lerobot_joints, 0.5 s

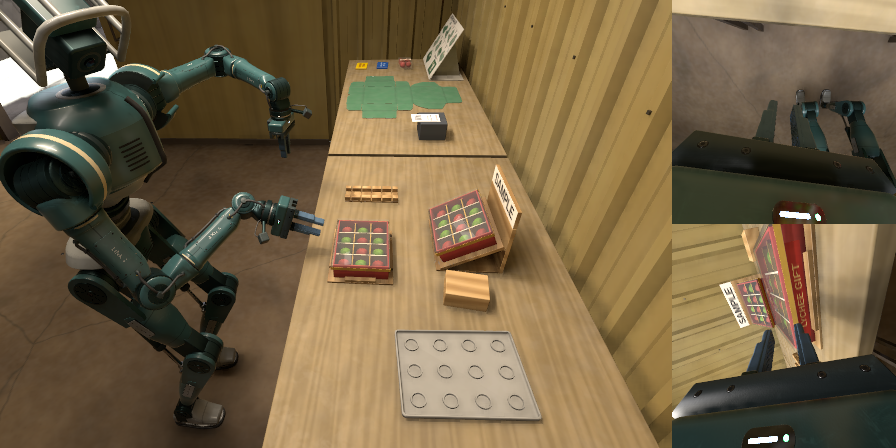R joints 17 5 -48 101 -41 -66 149, 537 -33 80, 94 -7 -33, -33 3 -94, 29. L joints 96 65 -101 111 -89 84 -148, 419 297 140, -1 -1 -100, -24 -97 1, 20. Torso joints 412. Base. Camera 617 -860 746, -3 78 -62, 100 1 -4
{"right_j1.pos": 16.9, "right_j2.pos": 5.2, "right_j3.pos": -47.6, "right_j4.pos": 100.6, "right_j5.pos": -41.5, "right_j6.pos": -65.5, "right_j7.pos": 149.5, "right_grip.pos": 26, "left_j1.pos": 96.4, "left_j2.pos": 64.6, "left_j3.pos": -101.4, "left_j4.pos": 111.3, "left_j5.pos": -88.9, "left_j6.pos": 83.8, "left_j7.pos": -147.8, "left_grip.pos": 18, "t1.pos": 412.4, "forward.pos": 0.0, "left.pos": 0.0, "turn_left.pos": 0.0}

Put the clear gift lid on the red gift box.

{"right_j1.pos": 19.0, "right_j2.pos": 3.1, "right_j3.pos": -47.0, "right_j4.pos": 111.8, "right_j5.pos": -37.8, "right_j6.pos": -76.0, "right_j7.pos": 139.4, "right_grip.pos": 26, "left_j1.pos": 96.4, "left_j2.pos": 64.6, "left_j3.pos": -101.4, "left_j4.pos": 111.3, "left_j5.pos": -89.0, "left_j6.pos": 83.7, "left_j7.pos": -147.8, "left_grip.pos": 18, "t1.pos": 412.7, "forward.pos": 0.1, "left.pos": -0.1, "turn_left.pos": 0.0}
